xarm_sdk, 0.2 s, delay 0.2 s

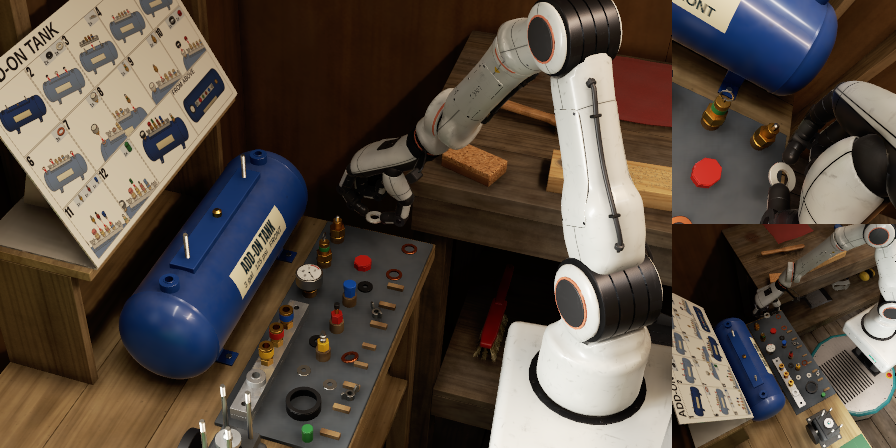R 463 -389 69, 0 -1 -100, 95 -30 0, 13, tips 25 42 155, 25 90 157, 9 62 95, -14 59 84, -30 57 76. Base. Camera 187 1088 1263, 18 -76 -63, -97 -24 1
arm.set_servo_cartesian([463.3, -388.8, 69.0, 179.8, 0.4, 72.7])
arm.set_gripper_position(79)
arm.move_thumb(24.7, 42.2, 154.8)
arm.move_index(25.1, 89.9, 156.8)
arm.move_middle(8.7, 62.4, 94.6)
arm.move_ring(-14.0, 58.9, 84.3)
arm.move_little(-30.2, 57.5, 76.4)
base.move(0.0, 0.0, 0.0)

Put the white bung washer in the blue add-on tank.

arm.set_servo_cartesian([494.0, -363.2, 144.2, 180.0, 0.2, 67.4])
arm.set_gripper_position(0)
arm.move_thumb(24.7, 45.3, 153.5)
arm.move_index(25.6, 85.9, 155.8)
arm.move_middle(8.7, 62.5, 94.8)
arm.move_ring(-14.2, 58.9, 84.5)
arm.move_little(-29.5, 57.3, 77.5)
base.move(0.0, -0.1, 0.0)
